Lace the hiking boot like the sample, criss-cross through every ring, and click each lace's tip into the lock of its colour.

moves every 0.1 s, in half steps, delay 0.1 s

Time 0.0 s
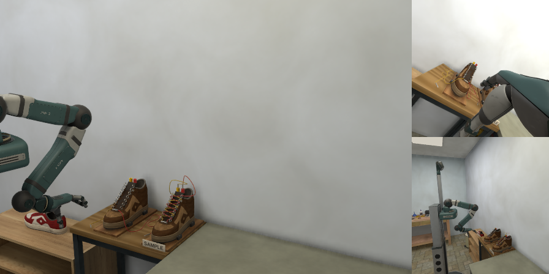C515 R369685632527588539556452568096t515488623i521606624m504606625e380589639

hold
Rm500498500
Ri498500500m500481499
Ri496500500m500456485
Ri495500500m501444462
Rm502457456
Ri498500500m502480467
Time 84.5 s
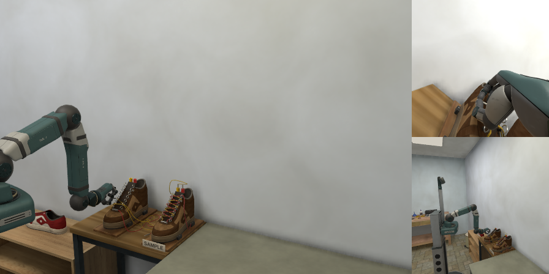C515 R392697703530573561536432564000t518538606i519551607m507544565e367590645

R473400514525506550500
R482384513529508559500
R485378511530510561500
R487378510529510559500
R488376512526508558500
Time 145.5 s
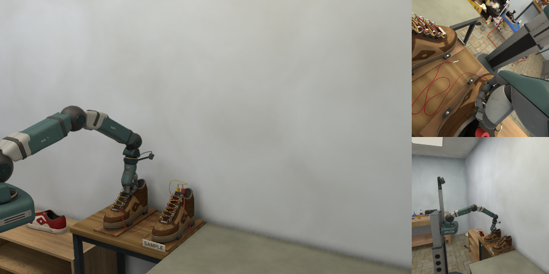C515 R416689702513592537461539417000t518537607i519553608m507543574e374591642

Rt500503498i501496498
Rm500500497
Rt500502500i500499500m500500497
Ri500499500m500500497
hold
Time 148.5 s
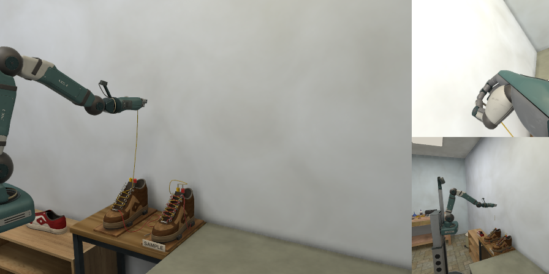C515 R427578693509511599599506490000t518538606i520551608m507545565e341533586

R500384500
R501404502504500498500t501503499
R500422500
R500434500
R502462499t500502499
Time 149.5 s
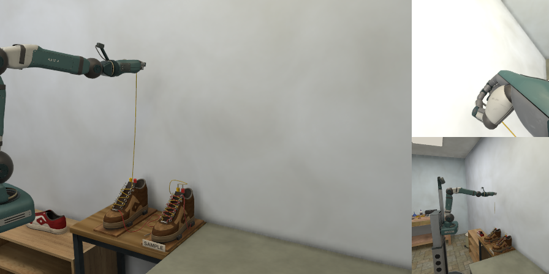C515 R427544693509506599599504490000t518538607i519551608m506544567e334532579

hold
hold
hold
hold
R506558513498500501500
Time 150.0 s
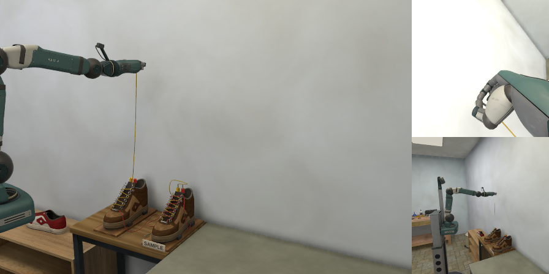C515 R427544693509506599599504490000t518538607i519551608m506544567e334532579

R513616523497498503500
R516642530495498504500
R515642528495498502500
R512640521492498501500
R511640515487498499500
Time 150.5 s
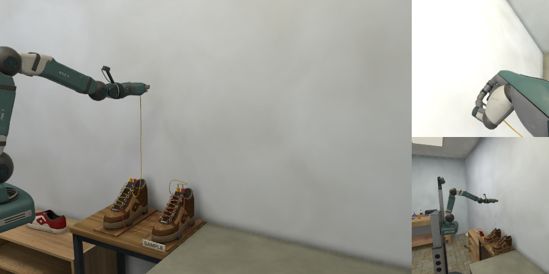C515 R430571699508509599599506491000t518538607i519551608m506544567e343534588

R508640507479498496500
R505640502473498494500
R504636498473496494500t501503499
R503638497471496493500i501496497
R504638498468494492500t501504498m500501499
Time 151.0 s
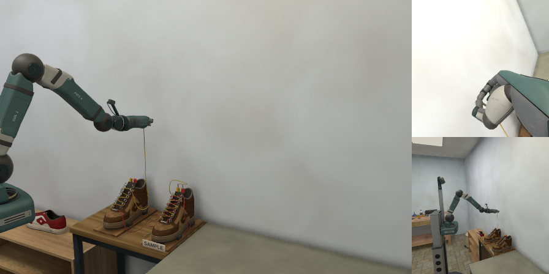C515 R432610700507528596600501493000t518538607i519551608m506544567e355541602

R503636497465492491500m500501498
R499632494457488488500
R495626489450482485500
R492616488442476482500
R491608484439470481500
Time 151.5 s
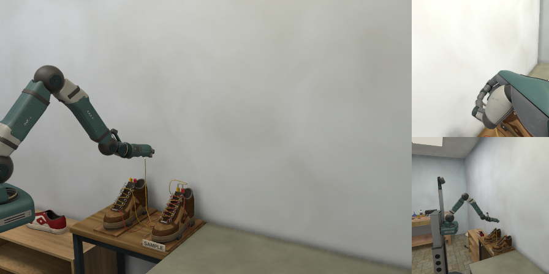C515 R432647699502560580599490505000t518538606i519551608m506545565e366551614

R489600485439466481500
R489600485440462483500
R488602483442458484500
R486606478446458487500
R481604467456462489500
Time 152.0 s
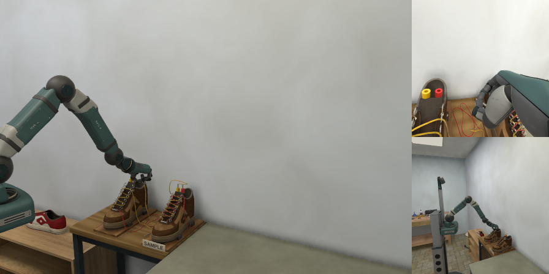C515 R429677693496593536589487544000t518538606i519551608m506545565e373561621

R475600454465470491500
R471592441478480495500t500503499
R468586433485488496500t500502499i500497498m500500501
R467582432489490496500
R470580433491492495500m500499502
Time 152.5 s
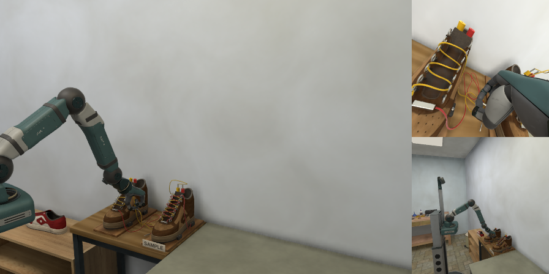C515 R422704679497600507575498567000t518538606i519551608m506545565e379572626

R473576440492494497500
R477572449493496499500
R487556471
R495538489
R501518497
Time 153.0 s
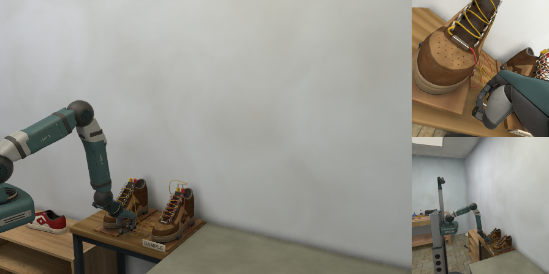C515 R415723664500600500571500570000t518538606i519551608m506543567e385584629

hold
R500500500500498500500
hold
R500498500500500500500
Rt500502500i500498499m500500501
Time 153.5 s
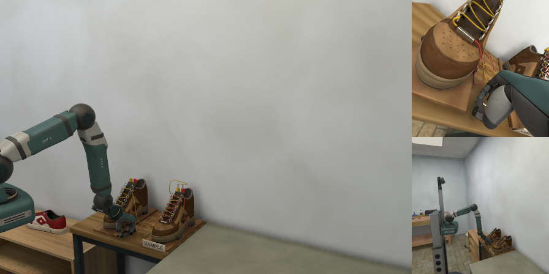C515 R415726664500600500571500571000t518538606i519551608m506543567e386587630

Rt500501500i500499500
Rt500499500i500501500m500500499
Rt500496500i500503500m500500499
Rt500494500i499505500
Rt500494501i499509500m500500502
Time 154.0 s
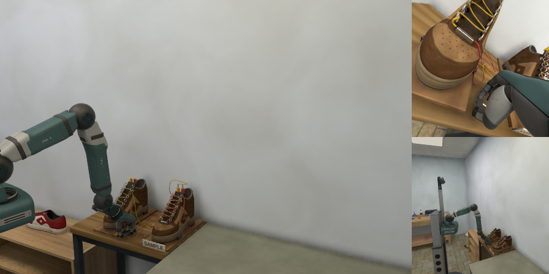C515 R415726664500600500571500571000t518536607i519552608m506543567e386586630

Rt500499500m500499504
Rm500498504
Ri500501500m500499504
hold
R502500499
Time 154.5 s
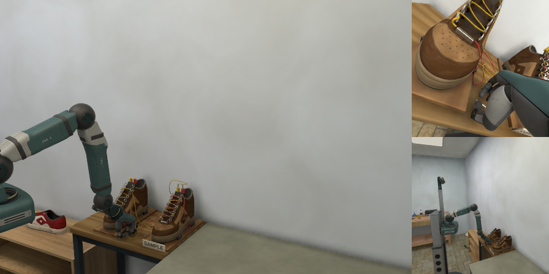C515 R415726664500600500571500571003t518533607i518561608m506542571e386586630

R507500492500502500500m500501502
R515500484500504500500
R517500479500506500500
R516502482500506500500m500501501
R510502489m500501501
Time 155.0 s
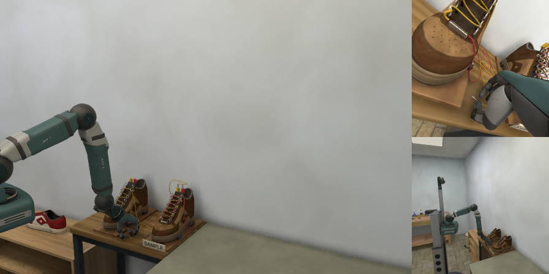C515 R418726661500600500573500569003t518533607i518561608m506543573e387586628

hold
R501500497
hold
hold
hold
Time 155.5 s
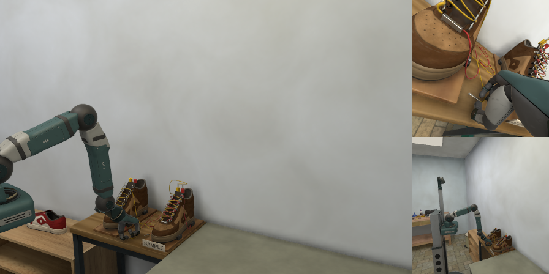C515 R419726660500600500574500567004t518533607i518561608m506543574e388587627

hold
hold
hold
hold
Rt500504500i500495500
R499500503
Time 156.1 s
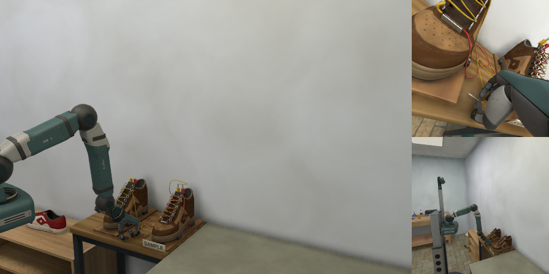C515 R419726660500600500574500567004t518533607i518561608m506543574e388587627

Rt500504500i501495500
Ri501495500
Ri501495500
Rt500502500
Rt500503500
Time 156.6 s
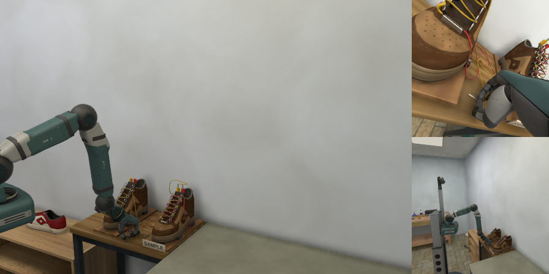C515 R419726660500600500574500568000t518538607i519553608m506543574e388587627

Rt500500499i500498499
Rt500502498i500496498m500500498
Rt500504497i500495497m500500497
Rt500504498i501495497m500500497
Rm500500497
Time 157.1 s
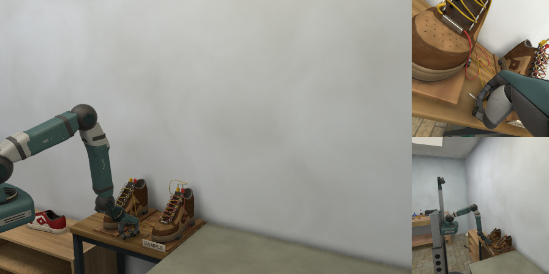C515 R419726660500600500574500568000t518538606i519552608m506544573e388586627

Rm500500497
Rm500500497
R500496500m500500497
R501466502503500497500
R502432510506498493500m500500497
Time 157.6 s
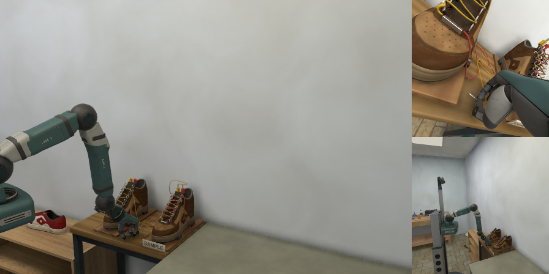C515 R419725660500600500574500568000t518538606i519552608m506544568e388586627

R506414532512494483500
R510412557520490476500
R514416575526488471500
R516418580528488470500
R517418582530490469500
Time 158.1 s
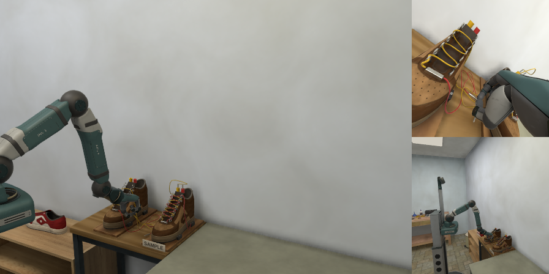C515 R422702674519597517566474571000t518538606i519552608m506544565e381574626

R515418583530490469500
R513420582530490469500
R505428579530490469500
R477456565531488471500
R446484551530486473500
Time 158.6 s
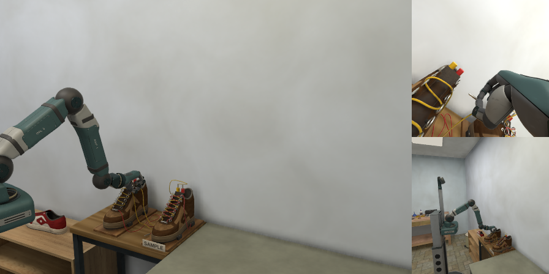C515 R426681696541579545547440564000t518538606i519552608m506544565e376572629

R436502542524486480500
R440510538517486488500
R466516531508492494500
R489520525
R498514514500498500500
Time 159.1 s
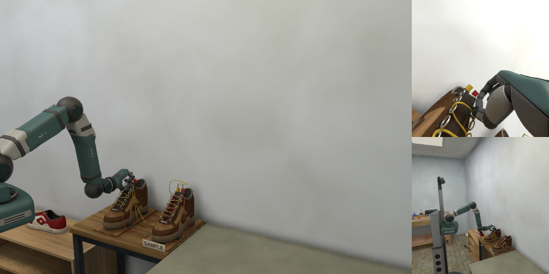C515 R414681707545566560532425558000t518538606i519552608m506544565e372582638

R498506505
hold
hold
hold
hold
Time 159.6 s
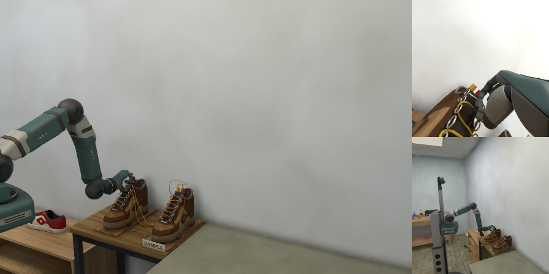C515 R414683708545566561531425558000t518538606i519552608m506544565e372584639

hold
hold
hold
hold
hold
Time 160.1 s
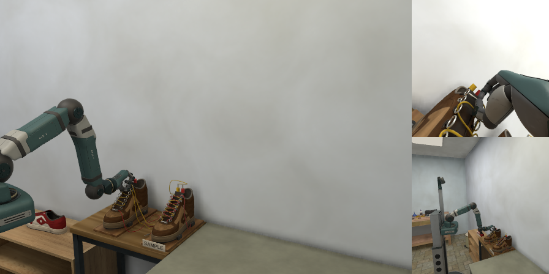C515 R414683708545566561531425558000t518538606i519552608m506544565e372584639

hold
hold
hold
hold
hold
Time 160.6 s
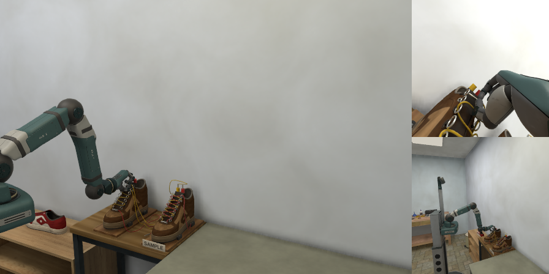C515 R414683708545566561531425558000t518538606i519552608m506544565e372584639

hold
hold
hold
hold
hold
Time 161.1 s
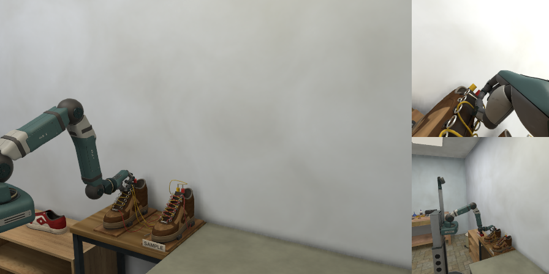C515 R414683708545566561531425558000t518538606i519552608m506544565e372584639

hold
hold
hold
hold
R493500503500498500500
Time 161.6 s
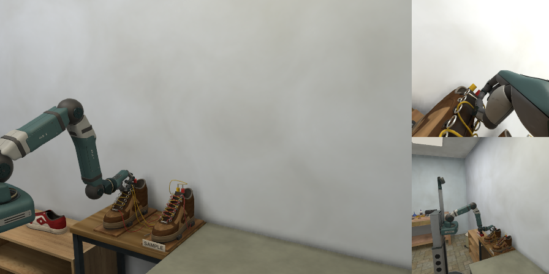C515 R414683708545566561531425558000t518538606i519552608m506544565e372584639

R486502508
R483504510500496500500
R483506510500496500500
R484506509500496500500
R484506509
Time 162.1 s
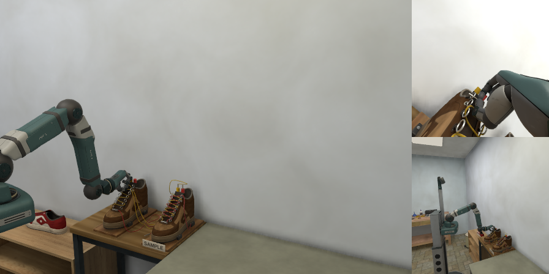C515 R410684710543566562530425559000t518538606i519552608m506544565e371584640

R490504507500498500500
hold
Ri501496498m500501499
Ri501496497
hold
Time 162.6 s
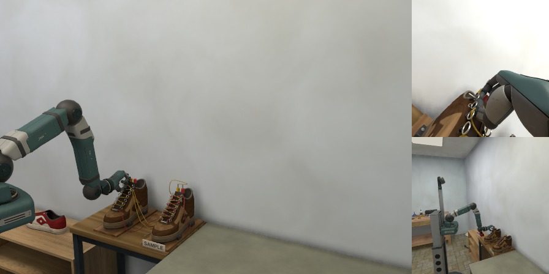C515 R409684711542566562529425559000t517538606i519552609m506544565e370585641

hold
hold
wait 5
Rt501500499i500500498m500499503
Rt501497500i499506499m500499507
Rt501495501i499508500m500499509
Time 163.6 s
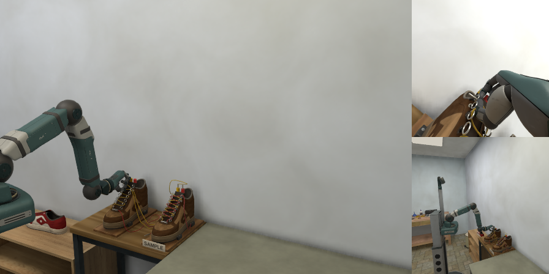C515 R408684711542566562529425559000t517538606i519553608m506544566e370585641

Rt501495501i499508500m500500506
R500500500t501496501i499506500m500500503
Rt502496500i499503500m500500502
R501500497i499500500
Ri500499500
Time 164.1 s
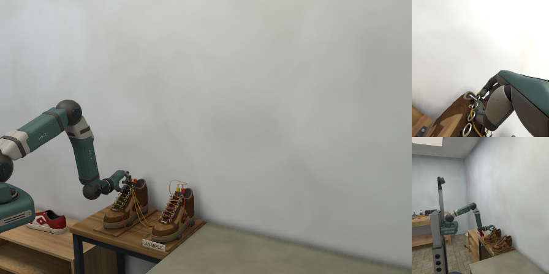C515 R408684712542566562529425559005t516533606i518562608m507543574e370585641

hold
R501502497t503499500i500499500
R502502495t503500500
R501502493
Rt502501500
hold
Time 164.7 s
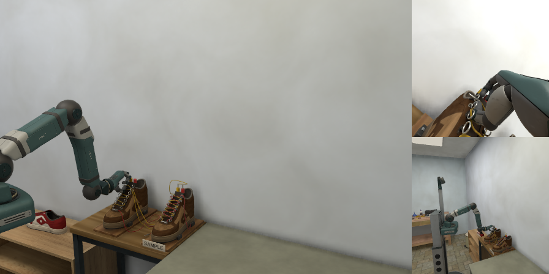C515 R408684711543566562529425559005t518532606i518561608m507543574e370585641

hold
R499500498t501500501
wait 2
R490488487502500504500t501501500
R478480481503500507500
R472490497508498512500t502501499
R474510520510496517500
R491522528508498514500t500500499
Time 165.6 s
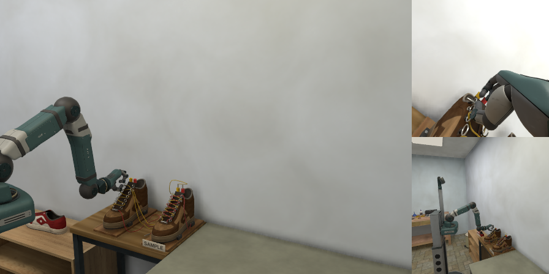C515 R404682709539566565532425557004t518533607i518561608m507543574e369582641

R506522524t499500500
R508512512
R503504503
hold
hold
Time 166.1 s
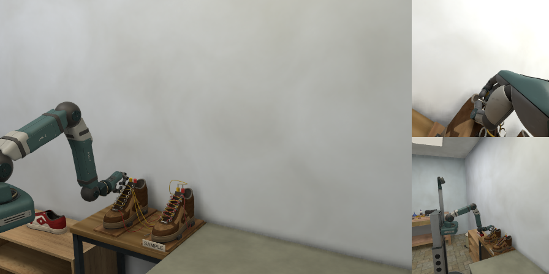C515 R403686714534566567536425555004t518533606i518561608m507543574e369587643

R501500502
Rm499501500
hold
Rm499501501
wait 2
Rt500504500i501495500m500500501
hold
Rt500504500i501495500
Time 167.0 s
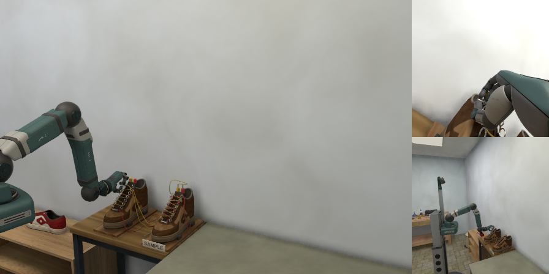C515 R404686714534566567536425555001t518535606i518559608m506544574e369587643

Ri500495500
Ri500495500
Rt499501500i500495500
Rt500502500i500499500
Rt500501499i500497499
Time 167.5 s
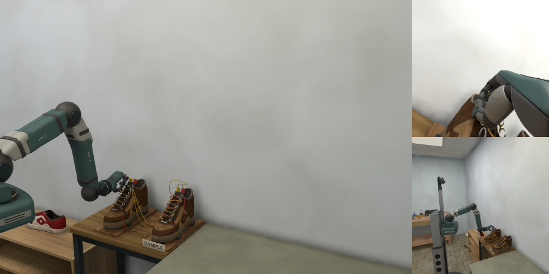C515 R404686714534566567536425555000t518538607i519553609m506544574e369587643

Rt501504498i501495497m501500497
hold
Rm500500497
Rm500500497
Rm500500497
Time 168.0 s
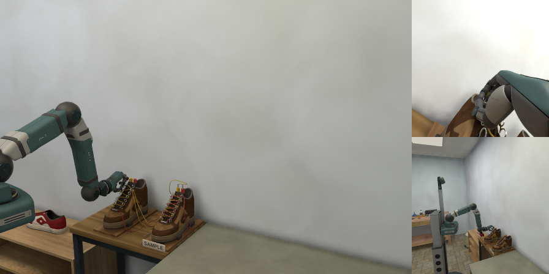C515 R404686714534566567536425555000t518538607i519552608m506544570e369587643

Rm500500497
Rm500500497
R491500504500498500500
R477496513500496500500m500501497
R465484516502494505500
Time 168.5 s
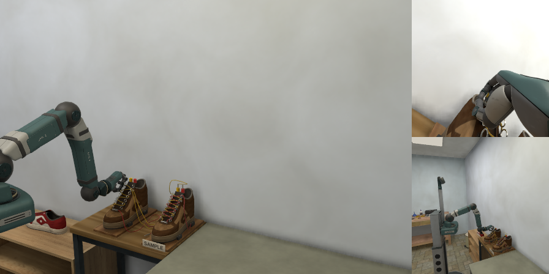C515 R402686715533566568536425555000t518538607i519551608m507544566e368587643

R456466513504494514500
R457440502510496526500
R462412489515500544500
R467394480519504553500
R470388476519504557500
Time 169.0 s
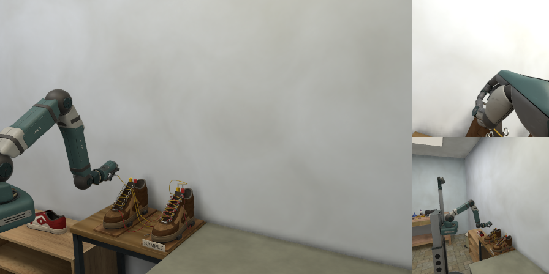C515 R391670716515565574552431550000t518538607i519551608m507545564e362575640

R470390478519506557500
R471388480519506557500
R477386484522508558500
R489380490525510561500
R502378499525512561500
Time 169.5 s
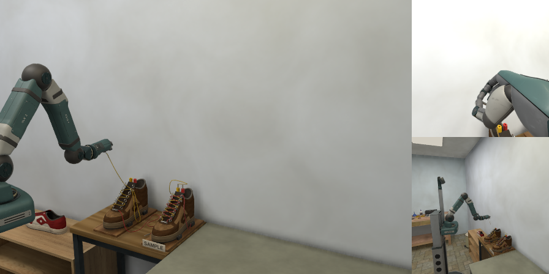C515 R383639711488550586585461535000t518538607i519551608m507545564e352550621

R512380508527512560500
R518378511528512558500
R518374511526512552500
R515368509524508538500
R509366505518504520500
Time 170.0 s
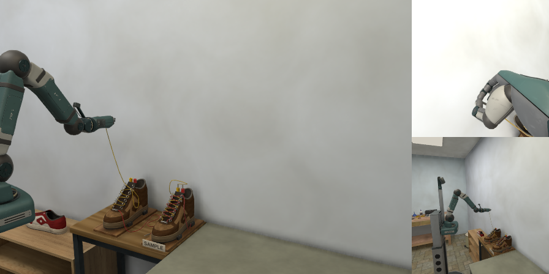C515 R386605713479518596598503520000t518538607i519551608m507545564e342537601

R505366502513502505500
R503366501512500497500
R503376501509500496500
R502398499505500498500
R500418500
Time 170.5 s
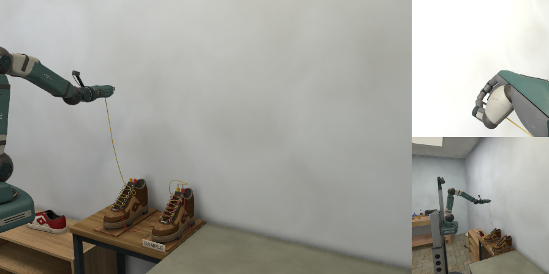C515 R387570714480507598598504520000t518538607i519551608m507545564e335533585

R501430502502500499500
R500448500
R500476500
hold
hold
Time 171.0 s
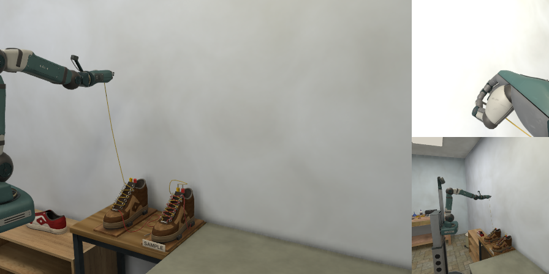C515 R387556714480506598598504520000t518538607i519551608m507545564e332532580

hold
hold
hold
hold
hold
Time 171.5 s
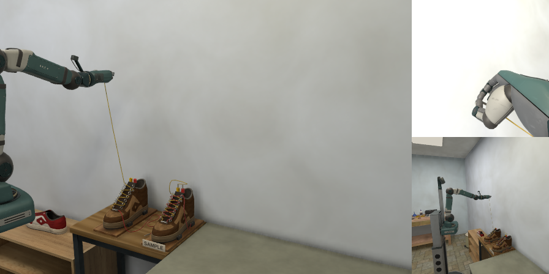C515 R387557714480506598598504520000t518538607i519551608m507545564e333532580

R503508503
R512556521498500501500
R523610540495500502500
R527636551495500502500
R527638549494500501500
